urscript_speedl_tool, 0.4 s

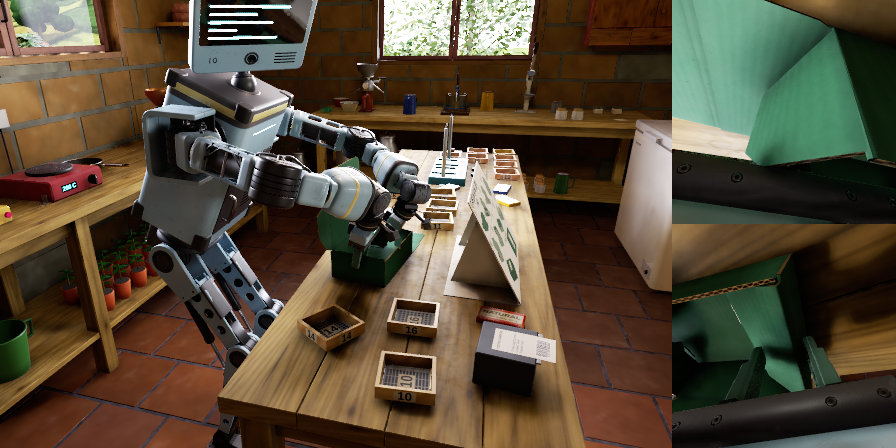R 57 578 1209, -14 95 29, -45 20 -87, 46. L 142 628 1420, -43 88 19, -39 0 -92, 2. Base. Camera 1406, -1 37 93, 100 2 0

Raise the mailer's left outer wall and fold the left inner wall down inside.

speedl(in_tool([-0.002, 0.031, 0.039, -0.46, -0.43, 0.19]), a=5) # right
rq_move(184) # right
speedl(in_tool([0.000, 0.000, 0.000, 0.00, 0.00, 0.00]), a=5) # left
rq_move(255) # left
set_base([0.000, 0.000, 0.000])
